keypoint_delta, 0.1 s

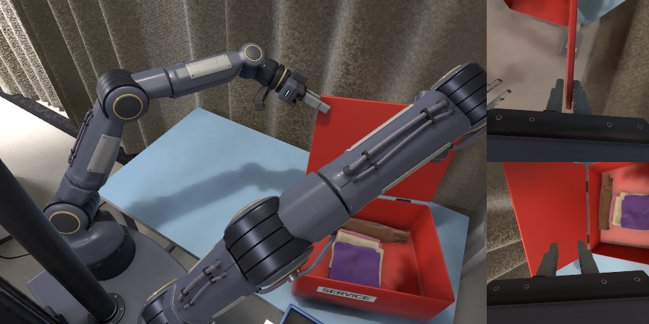R 329 409 455, 20 82 54, -16 57 -80, 29. L 208 472 658, 87 42 -27, 20 20 96, 13. Base. Camera 868, 0 72 70, 100 0 0

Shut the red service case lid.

R500500500501497504499502497 L497498487501498499502502508 B500500500
